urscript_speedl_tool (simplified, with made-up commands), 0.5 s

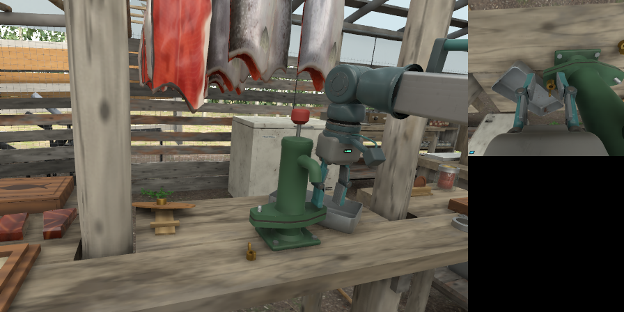R 208 207 545, -2 100 7, -95 0 -32, 40. Base. Camera 297, 1 23 97, 100 -6 0

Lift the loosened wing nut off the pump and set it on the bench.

speedl(in_tool([-0.023, 0.011, 0.002, 0.00, -0.61, 0.00]), a=5)
rq_move(171)
set_base([0.000, 0.000, 0.000])
